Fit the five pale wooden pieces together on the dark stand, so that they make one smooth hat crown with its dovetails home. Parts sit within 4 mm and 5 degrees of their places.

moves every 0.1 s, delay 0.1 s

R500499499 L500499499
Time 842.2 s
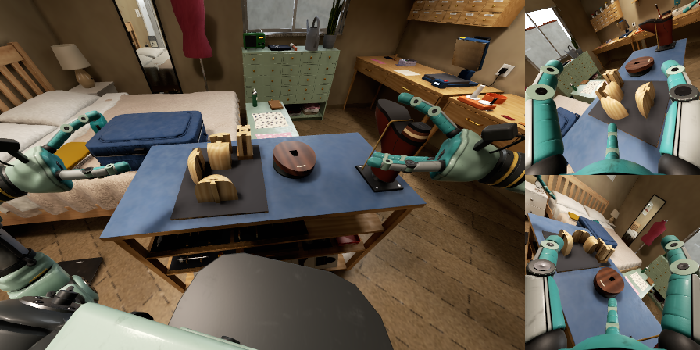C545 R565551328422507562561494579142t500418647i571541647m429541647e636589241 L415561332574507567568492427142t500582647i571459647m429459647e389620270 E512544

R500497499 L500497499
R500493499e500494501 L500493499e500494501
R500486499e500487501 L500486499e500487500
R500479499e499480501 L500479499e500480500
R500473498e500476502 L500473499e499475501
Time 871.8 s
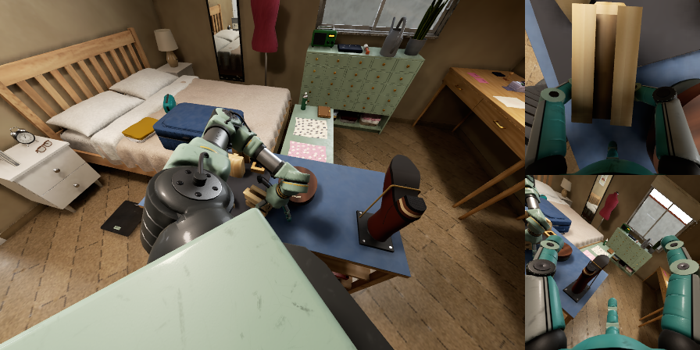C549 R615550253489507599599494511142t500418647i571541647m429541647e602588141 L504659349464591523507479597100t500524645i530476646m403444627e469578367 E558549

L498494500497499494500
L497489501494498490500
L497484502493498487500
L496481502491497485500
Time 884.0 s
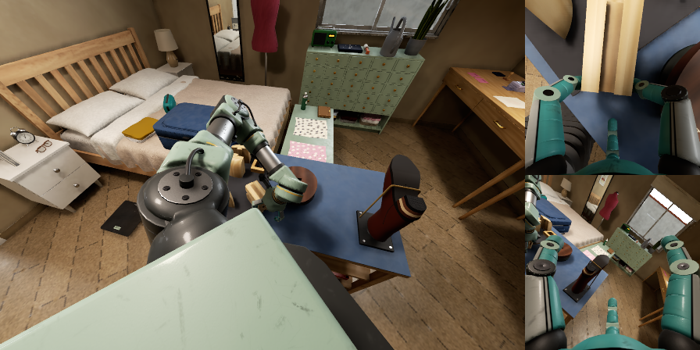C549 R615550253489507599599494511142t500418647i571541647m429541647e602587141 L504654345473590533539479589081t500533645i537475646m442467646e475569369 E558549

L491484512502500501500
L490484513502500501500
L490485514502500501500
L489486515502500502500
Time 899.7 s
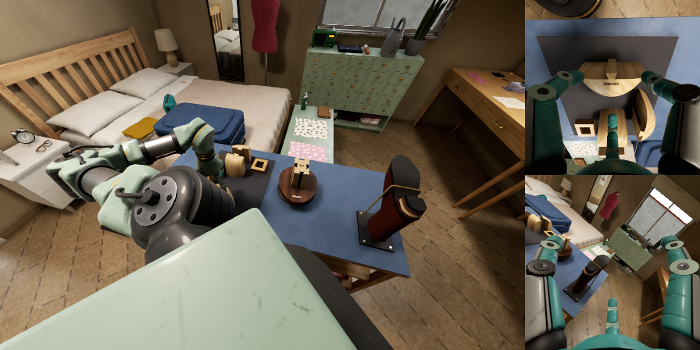C549 R615550253489507599599494511142t500418647i571541647m429541647e603588142 L453638358500600500403500476092t500554646i547473647m453473647e396577318 E558549

L499527500e502504502
L499528499
L499527499
L499523499
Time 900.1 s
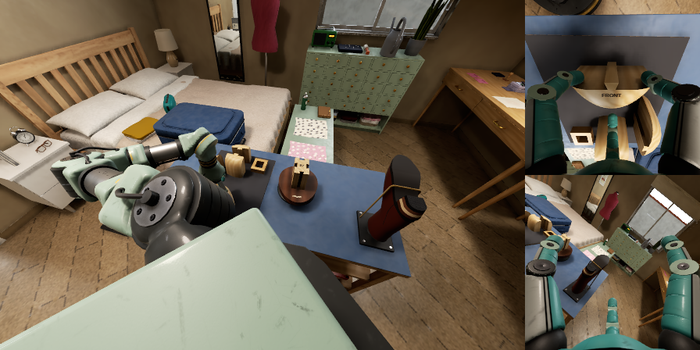C549 R615550253489507599599494511142t500418647i571541647m429541647e603588142 L453647359500600499403499475092t500554646i547473647m453473647e396578319 E558549

L500518500
L500514500
L500511501
L500508501
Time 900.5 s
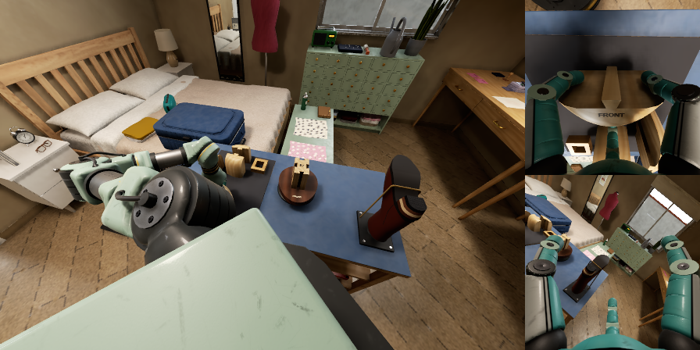C549 R615550253489507599599494511142t500418647i571541647m429541647e603588142 L453655359500600499403500475092t500554646i547473647m453473647e397582319 E558549

L500505501
hold
hold
hold
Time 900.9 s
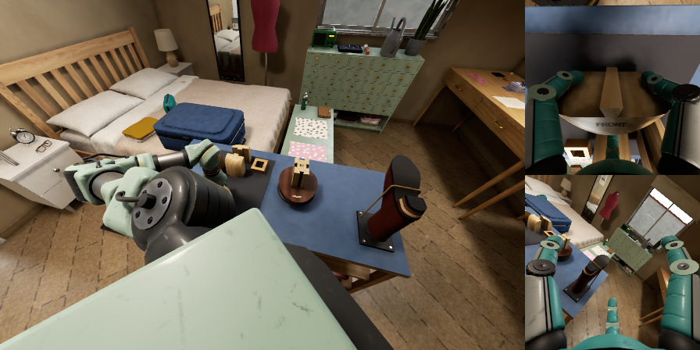C549 R615550253489507599599494511142t500418647i571541647m429541647e603588142 L453657359500600500403500475092t500554646i547473647m453473647e398583319 E558549

hold
Lt500497500i497501500m509505500
Lm513507502
Lt500497500m512507501
Lt500497500i498501500m518510496
Lt500496501i496502500m518510496
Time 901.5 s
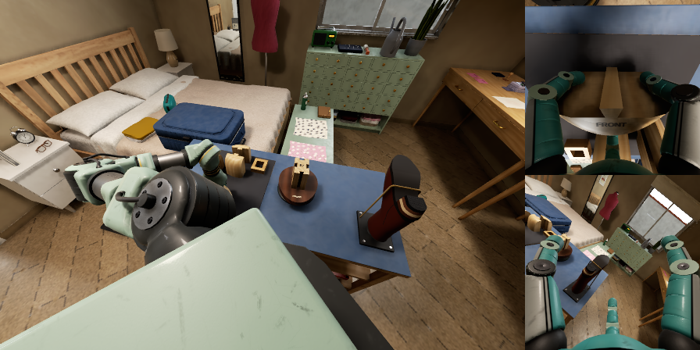C549 R615550253489507599599494511142t500418647i571541647m429541647e603588142 L453657359500600500403500475083t500552646i545474647m462478648e398583319 E558549

Lt500495500i495502499m517510496
Lt500494500i492501499
Lt500493500i489499499
Lt500492499i486498499
Lt500491499i484497499
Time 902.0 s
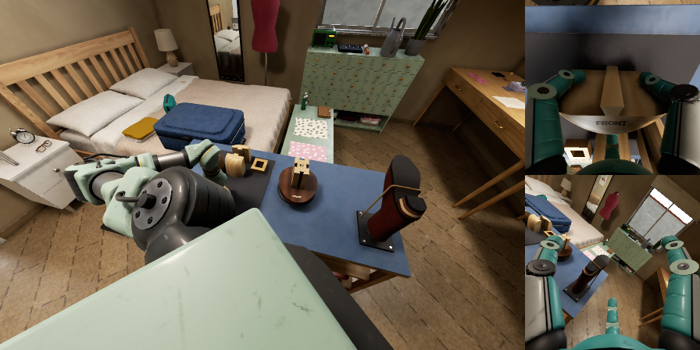C549 R615550253489507599599494511142t500418647i571541647m429541647e603588142 L453657359500600500403500475080t500551647i546476646m465479647e398583319 E558549

Li483496499
hold
hold
L499486500
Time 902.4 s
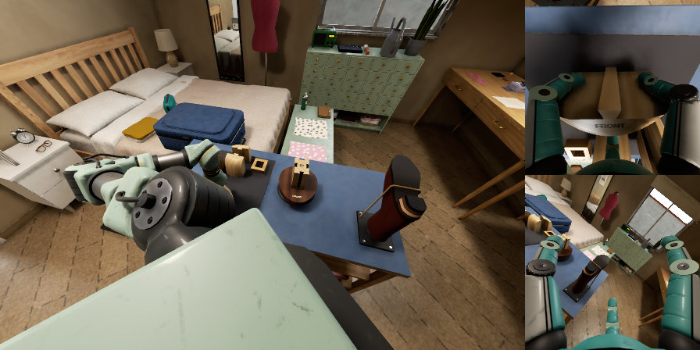C549 R615550253489507599599494511142t500418647i571541647m429541647e603588142 L453657359500600500403500475080t500549647i542472646m462478648e398583319 E558549

L500471500500501500500
L507453500500508499500e497478509
L517442499500518499500e500472517
L534443499500535498500e509469532
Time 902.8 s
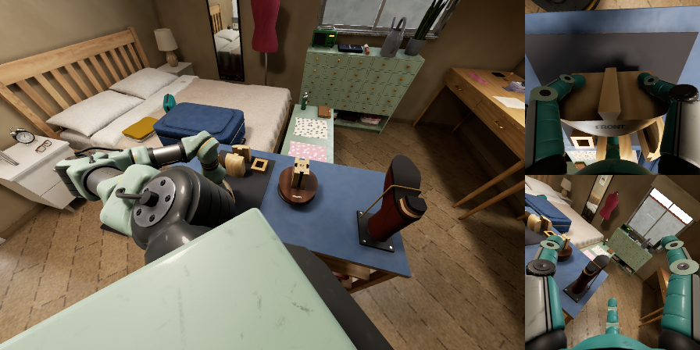C549 R615550253489507599599494511142t500418647i571541647m429541647e603587141 L455647359500600500402500480080t500549647i541471647m461479648e397579320 E558549

L548450499501550498500e520468545
L558457499501560497500e531470553
L561460499501564497500e537471554
L561460499502565497500e542471552
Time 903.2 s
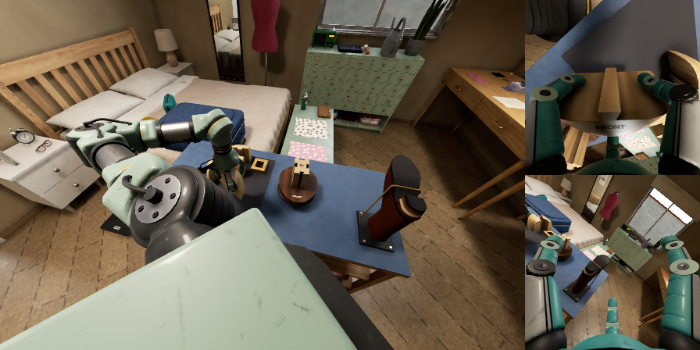C549 R615550253489507599599494511142t500418647i571541647m429541647e603588142 L472630359503600500408503540080t500549647i541471647m461479648e402568333 E558549

L561461499503565496500e546475548
L561462498503565496500
L561464498504565496500
L561469499504565496500
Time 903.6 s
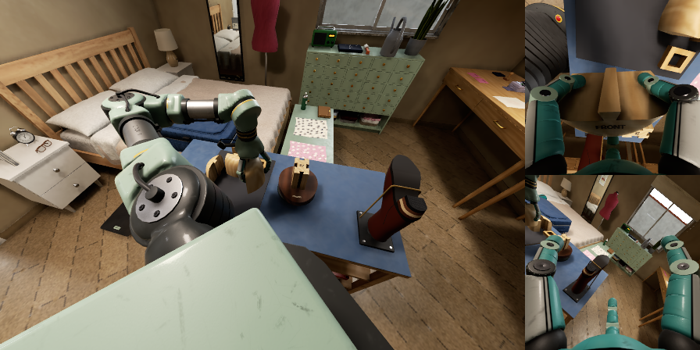C549 R615550253489507599599494511142t500418647i571541647m429541647e603587141 L494617359506600499465503594080t500549647i541471647m461479648e418558350 E558549

L561474499505564496500
L561481499505564496500
L560487499506564496500e556479523
L557493499506561495500
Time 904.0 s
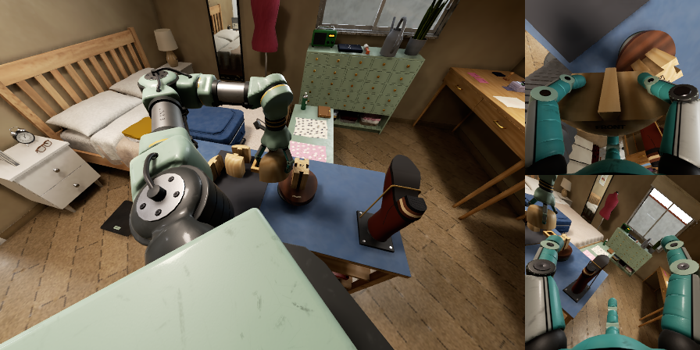C549 R615550253489507599599494511142t500418647i571541647m429541647e603587141 L516609359510600498543498590080t500549647i541471647m461479648e437551363 E558549

L552496499507556495500
L540501499506544496500
L528506499504531497500
L515511499502517498500
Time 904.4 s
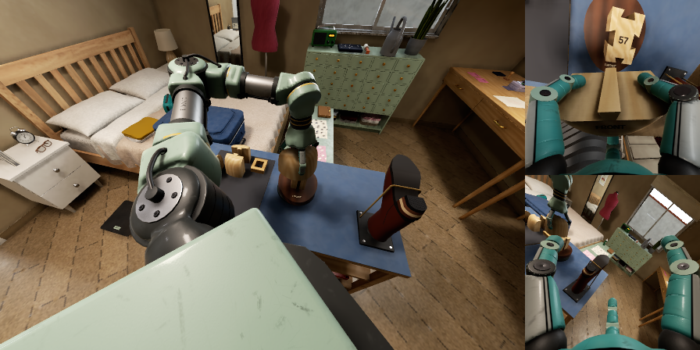C549 R615550253489507599599494511142t500418647i571541647m429541647e602587141 L533608359513599498588489546080t500549647i541471647m461479648e454545368 E558549

L506513499501508499500
L500511499
L499507499
L499503499
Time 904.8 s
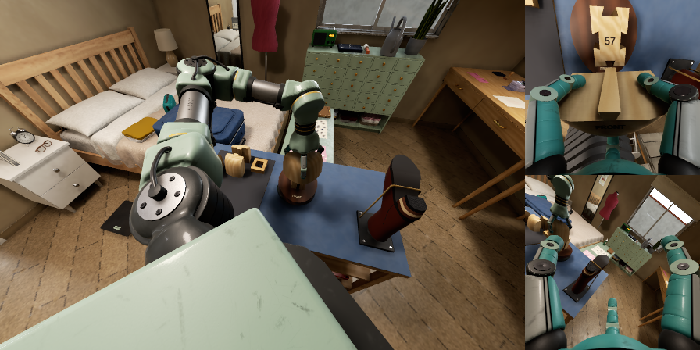C549 R615550253489507599599494511142t500418647i571541647m429541647e602587141 L536613359514599498593488536080t500549647i541471647m461479648e458546369 E558549

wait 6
L499497499
hold
hold
hold
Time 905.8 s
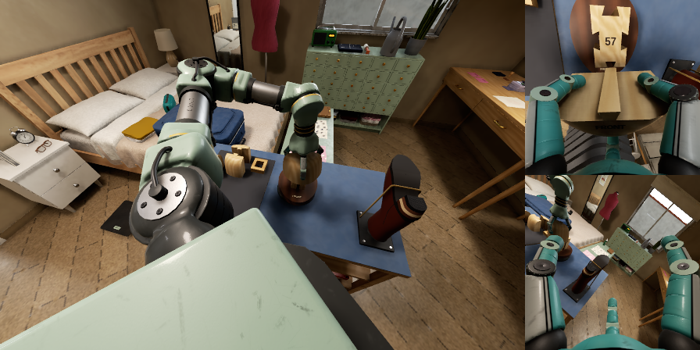C549 R615550253489507599599494511142t500418647i571541647m429541647e602587141 L536614359514599498593488536080t500549647i541471647m461479648e458546369 E558549

L500498500500501500500
L500499500500503500500
L500499501499504500500
L500499501
L500499501499503500500
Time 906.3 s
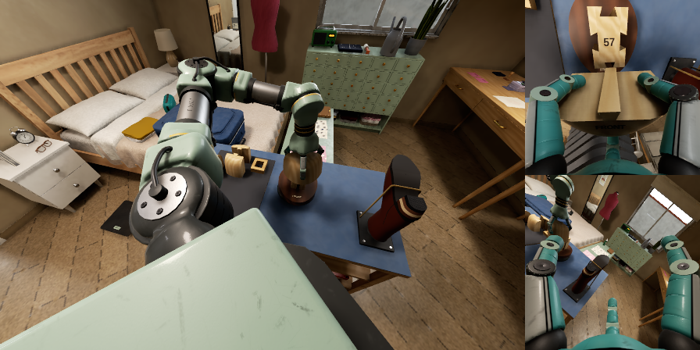C549 R615550253489507599599494511142t500418647i571541647m429541647e602587141 L536614359514599497594488533080t500549647i541471647m461479648e458546369 E558549

L500500500
L500501499
L499502499
L499502499
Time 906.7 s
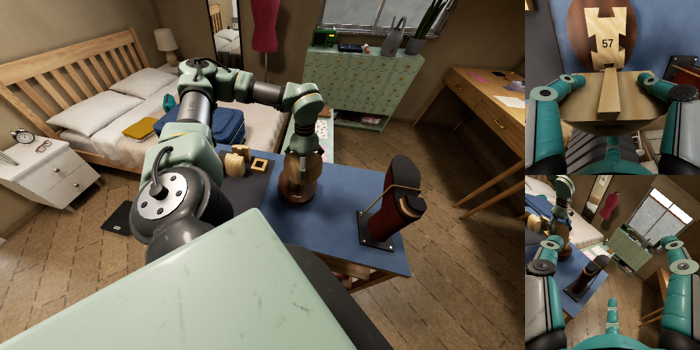C549 R615550253489507599599494511142t500418647i571541647m429541647e602587141 L536615360513599496594489531080t500549647i541471647m461479648e459546369 E558549

L499502499
L498501499
L498501500
L497501500500500501500
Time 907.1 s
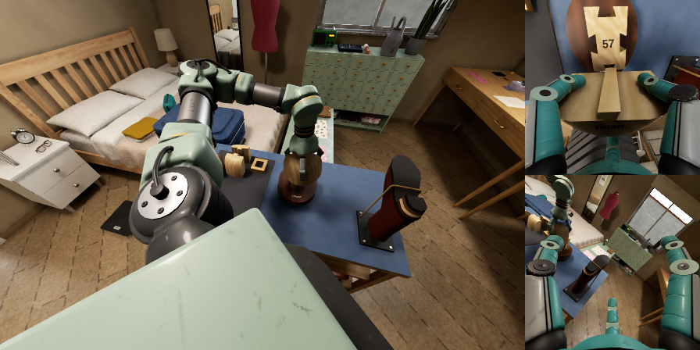C549 R615550253489507599599494511142t500418647i571541647m429541647e602587141 L536617360513599496594489531080t500549647i541471647m461479648e459547369 E558549

L499501499501500503500
L501501499501500505500
L503501499501500506500
L504502499501500507500
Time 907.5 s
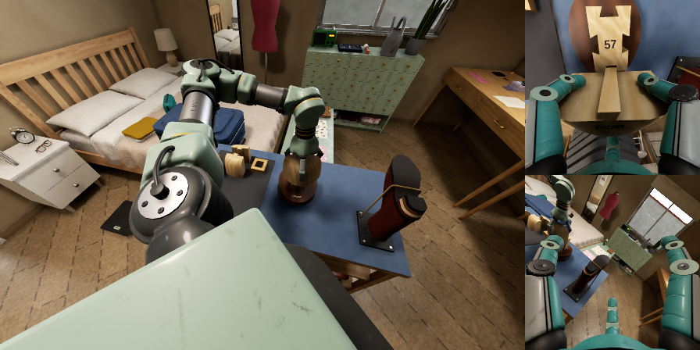C549 R615550253489507599599494511142t500418647i571541647m429541647e603587141 L536618360510599497595492531080t500549647i541471647m461479648e461547369 E558549

L503503498501500507500
L503504498502500506500
L502503499501500505500
hold
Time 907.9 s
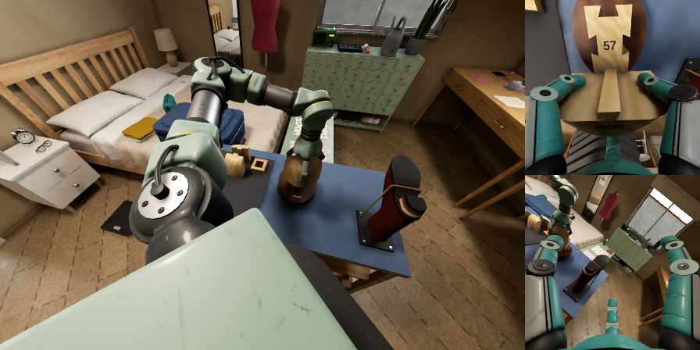C549 R615550253489507599599494511142t500418647i571541647m429541647e602587141 L537620360502600498595499531080t500549647i541471647m461479648e467546370 E558549

L499499499500500501500
hold
L499498499
hold
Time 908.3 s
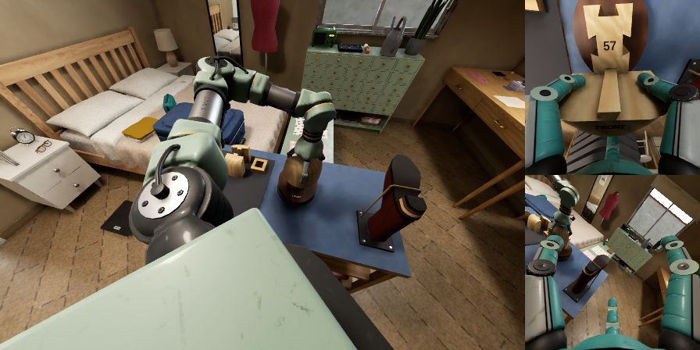C549 R615550253489507599599494511142t500418647i571541647m429541647e602587141 L537620360500600498595501531080t500549647i541471647m461479648e469546370 E558549

L499502499
L499509499
L499518499
L499527499e507510501
L499532499e509513501
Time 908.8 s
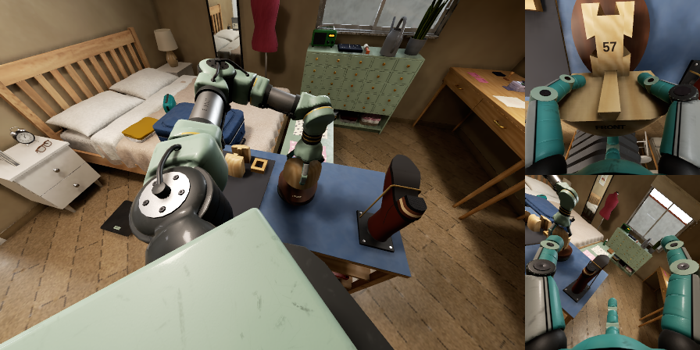C549 R615550253489507599599494511142t500418647i571541647m429541647e602587141 L537624360500600498595501531080t500549647i541471647m461479648e470547370 E558549

L499535499e510514501
L499533499e510515500
L499527499e508513500
L499519498e507509500
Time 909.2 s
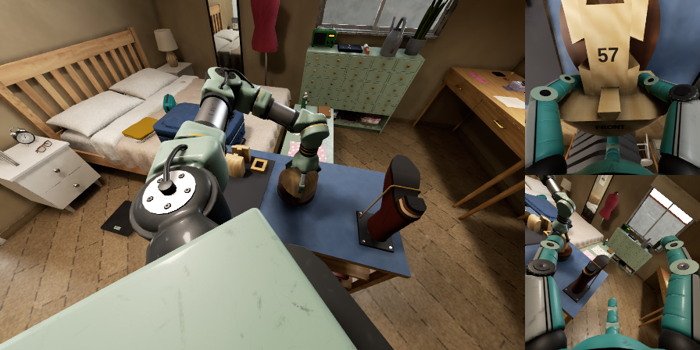C549 R615550253489507599599494511142t500418647i571541647m429541647e602587141 L537637360500600498595501531080t500549647i541471647m461479648e472552370 E558549

L499513499
L499507499
hold
L499499499
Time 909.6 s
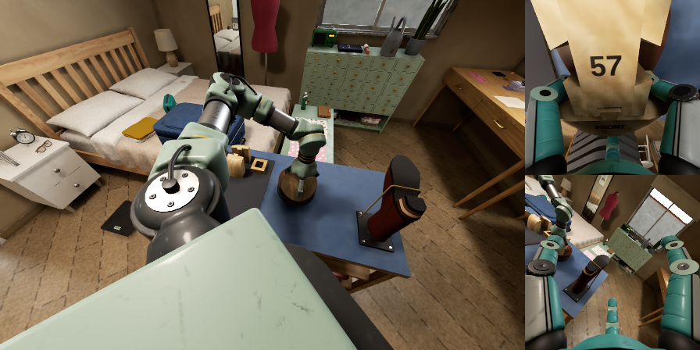C549 R615550253489507599599494511142t500418647i571541647m429541647e602587141 L537643360500600498595501531080t500549647i541471647m461479648e474555370 E558549

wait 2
L499499499t500501500i502502500m510505498
Lt500499500i500500501m501500500
Lt500501500i501499500m499499500
Lt500502500i501497500m497499500
